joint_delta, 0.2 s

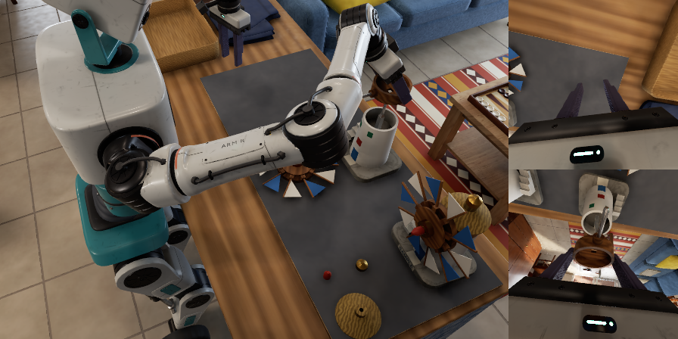R joints 112 23 -104 76 -97 67 -126, 678 -118 1108, 58 2 -82, -3 100 0, 91. L joints 108 64 -105 114 98 -88 -112, 410 301 980, 0 0 -100, -34 94 0, 50. Torso joints 381. Base. Camera 78 -693 1770, 23 56 -79, 92 -38 -1

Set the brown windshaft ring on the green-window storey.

R498502499503498498502490
